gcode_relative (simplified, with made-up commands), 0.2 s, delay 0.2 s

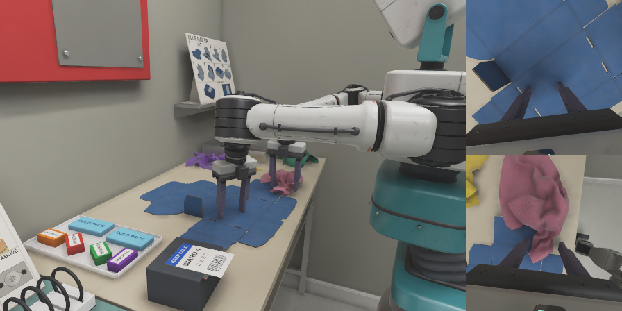R 453 -214 32, 1 -9 -100, -100 -8 0, 76. L 515 51 15, 6 -3 -100, -40 -92 0, 70. Base. Camera 74 784 429, 50 -83 -27, -85 -52 3

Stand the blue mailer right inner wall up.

T1 G91 G1 X-1.5 Y-0.1 Z-4.2 A-0.1 B-0.1 C0.0 S60.2
